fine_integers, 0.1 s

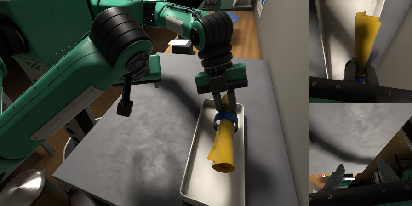R 564 -176 168, -26 55 -79, -91 -42 0, 74. L 796 -156 103, 36 -28 -89, 93 5 36, 18. Camera 767 -495 417, -36 67 -65, 92 39 -10
56414,-17564,16770,-22626,14429,7723,7443,79593,-15551,10259,18960,18822,759,1769

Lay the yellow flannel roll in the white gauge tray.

56403,-17573,16775,-22630,14431,7723,7443,79557,-15561,9278,18949,18816,746,1003
